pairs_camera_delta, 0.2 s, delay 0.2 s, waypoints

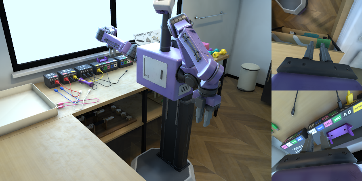R -205 -316 2095, -4 86 51, -94 15 -31, 26. L 264 120 935, 0 89 45, 64 35 -69, 24. Base. Camera 801, 0 -89 -45

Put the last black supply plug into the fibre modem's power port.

R: position x=+91 y=+52 z=-14 rotation rx=+5.8 ry=+25.8 rz=+12.9 | L: position x=+0 y=-1 z=+0 rotation rx=-0.1 ry=-0.2 rz=+0.6 | base forward=+0 left=+0 turn_left=+0.0
